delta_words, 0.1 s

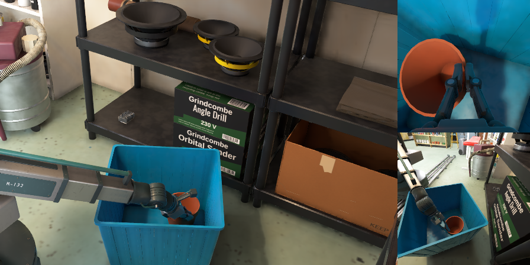R 34 1234 1200, 51 77 38, 37 20 -91, 4. Base. Camera 1264, 3 58 82, 100 -6 0

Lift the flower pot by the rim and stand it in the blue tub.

R left 1 down 18 near 1 tipaway 1 close 4 B500500500
